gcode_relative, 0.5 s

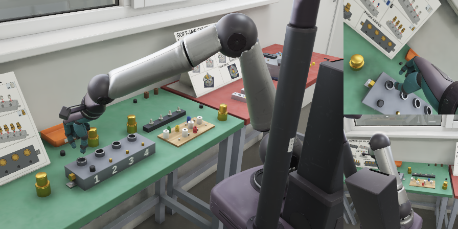R 418 448 85, 0 -1 -100, 94 35 -1, 14, tips 15 26 124, 15 67 126, 6 44 74, -10 40 66, -22 39 59. Base. Camera -491 683 644, 77 -47 -44, -51 -86 2

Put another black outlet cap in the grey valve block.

G91 G1 X84.1 Y18.7 Z-24.4 A0.0 B0.3 C10.6 S13.9
